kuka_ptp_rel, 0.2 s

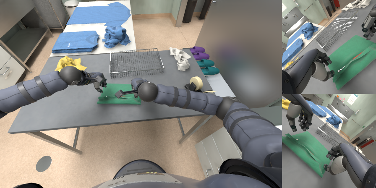R joints 49 27 -72 116 13 -84 73, 503 -14 920, 14 10 -99, 98 9 15, 23, tips 15 28 124, 21 66 125, 4 66 125, -13 66 121, -28 68 109. L joints 66 51 -82 106 50 -54 48, 556 164 916, -3 -8 -100, -95 30 1, 25, tips 15 -27 125, 21 -67 126, 4 -67 125, -13 -68 122, -28 -69 109. Torso joints 735. Base. Head -6 54. Camera 123 -7 1437, 58 -6 -81, -10 -99 0

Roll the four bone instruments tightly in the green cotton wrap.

R: PTP_REL {A1 -1.23, A2 -0.66, A3 -3.47, A4 1.93, A5 -7.92, A6 -2.33, A7 3.33}
R: GRIP(15.3)
R: SET_little({little_x -0.1, little_y -1.1, little_z 0.1})
L: PTP_REL {A1 -0.08, A2 -3.51, A3 -0.05, A4 -1.70, A5 -3.38, A6 -2.40, A7 3.46}
L: GRIP(29.4)
SET_torso({t1 1.5})
